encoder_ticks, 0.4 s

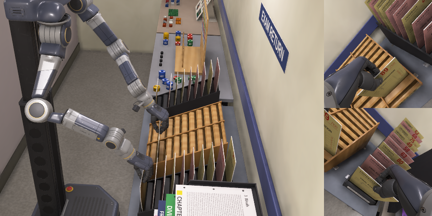R joints 96 36 -103 72 53 -32 -23, 439 -380 898, 0 0 -100, 99 11 0, 0, tips 15 38 125, 21 52 126, 4 50 125, -13 48 122, -27 49 110. L joints -8 37 -70 58 0 -58 66, 489 -95 931, 1 5 -100, -98 20 0, 0, tips 15 -39 124, 20 -53 125, 4 -50 125, -13 -47 122, -27 -50 110. Torso joints 823. Base. Camera 546 -1626 2014, -3 85 -53, 100 5 3
3146,2452,879,2868,2648,1679,1784,0,15,38,125,21,52,126,4,50,125,-13,48,122,-27,49,110,1953,2470,1252,2703,2047,1393,2796,0,15,-39,124,20,-53,125,4,-50,125,-13,-47,122,-27,-50,110,823,0,0,2048

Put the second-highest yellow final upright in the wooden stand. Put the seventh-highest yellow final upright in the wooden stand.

3144,2452,880,2866,2649,1680,1783,0,14,51,120,21,44,123,4,48,124,-12,45,120,-27,48,110,1975,2447,1250,2690,2031,1444,2803,0,15,-49,120,20,-47,123,4,-48,124,-13,-46,121,-27,-49,110,823,0,0,2048
